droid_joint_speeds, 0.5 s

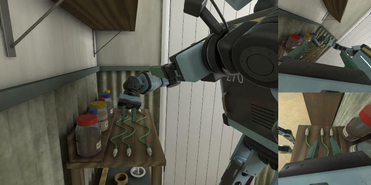R joints 53 51 -46 95 99 -61 103, 493 -211 116, 15 72 -67, 97 4 25, 38. L joints 41 38 -4 124 -71 64 -8, 410 144 397, 18 -98 -7, -88 -19 43, 110. Torso joints 485. Base. Camera 548 502 399, -15 -97 -21, -99 15 0

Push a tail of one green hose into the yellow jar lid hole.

[0.39, -0.50, -0.28, -0.54, -0.38, -0.24, 0.65, 0.66, 0.00, 0.00, 0.00, 0.00, 0.00, 0.00, 0.00, 0.00, 0.000, 0.000, 0.000, 0.000]
